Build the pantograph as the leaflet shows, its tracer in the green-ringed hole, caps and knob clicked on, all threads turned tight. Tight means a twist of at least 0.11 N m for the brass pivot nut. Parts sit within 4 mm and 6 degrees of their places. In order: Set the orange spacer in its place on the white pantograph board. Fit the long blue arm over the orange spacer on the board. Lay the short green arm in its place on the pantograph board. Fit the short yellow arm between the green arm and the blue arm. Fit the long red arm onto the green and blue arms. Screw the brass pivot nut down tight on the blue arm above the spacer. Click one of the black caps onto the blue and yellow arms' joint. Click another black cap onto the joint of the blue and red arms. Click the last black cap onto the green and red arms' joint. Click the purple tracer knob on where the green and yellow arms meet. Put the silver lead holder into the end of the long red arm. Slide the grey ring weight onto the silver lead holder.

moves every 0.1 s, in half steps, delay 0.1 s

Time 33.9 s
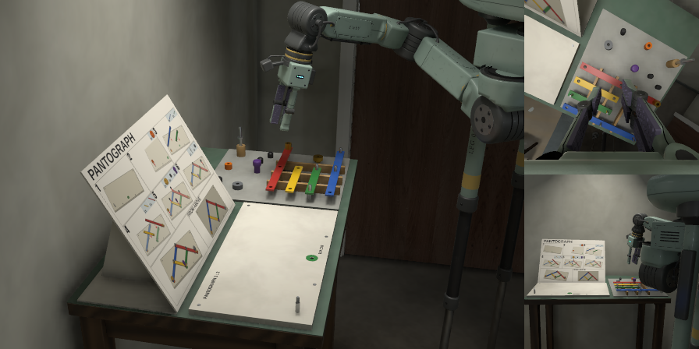C525 R506636622477597496481499598034e594598670

R417550546500540506500
R419548545500538506500
R417550546500538506500
R421554545500538504500
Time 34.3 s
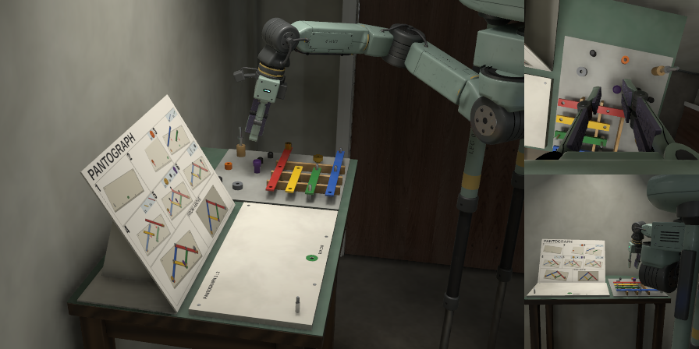C525 R488646632474596503509500600034e585602666

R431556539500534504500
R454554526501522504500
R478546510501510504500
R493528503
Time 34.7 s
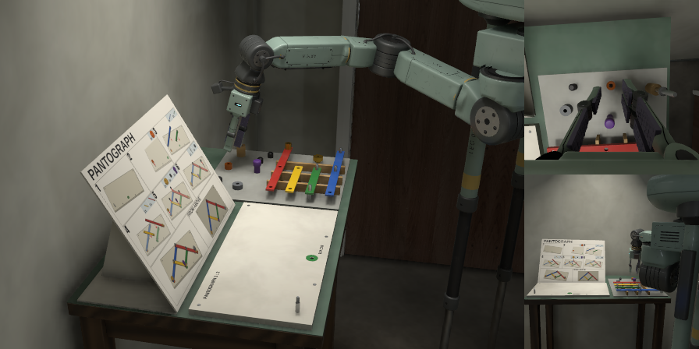C525 R477656639473596508528500596034e579606663

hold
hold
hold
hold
